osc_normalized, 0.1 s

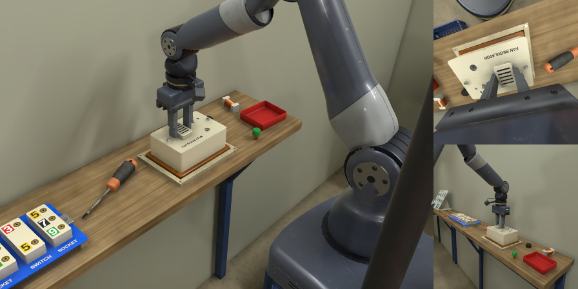R 536 96 91, 0 1 -100, -13 99 1, 35. Base. Camera -242 671 720, 61 -55 -57, -64 -76 4

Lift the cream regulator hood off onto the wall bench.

[-0.003, 0.005, 0.009, 0.000, 0.000, 0.007, 1.00, 0.000, 0.000, 0.000]
